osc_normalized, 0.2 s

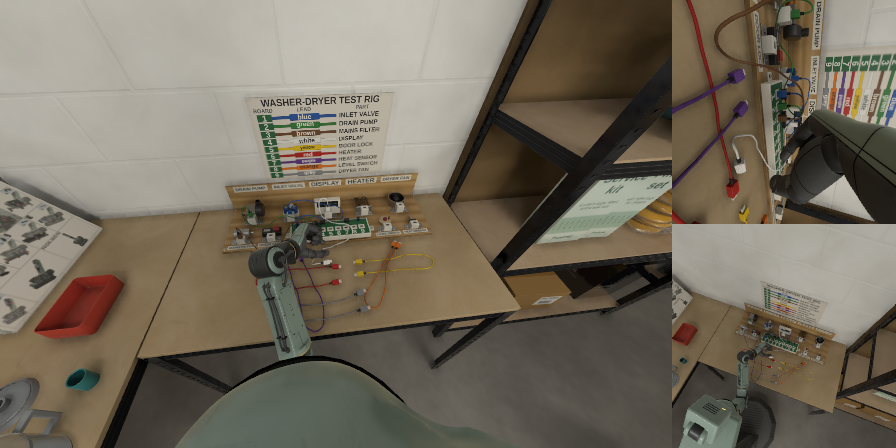R 581 -121 907, 3 -78 -63, 100 2 2, 14, tips 19 33 149, 20 80 150, 8 52 89, -13 49 79. Base. Head -17 46. Camera 108 -24 1516, 67 -20 -72, -29 -96 0

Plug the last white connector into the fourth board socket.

[-0.046, 0.057, -0.121, -0.051, -0.011, -0.016, 0.75, 0.000, 0.000, 0.000, 0.000, 0.000, 0.000, 0.000, 0.000, 0.000, 0.000, 0.000, 0.000, 0.000, 0.000, 0.000, 0.000, 0.000]
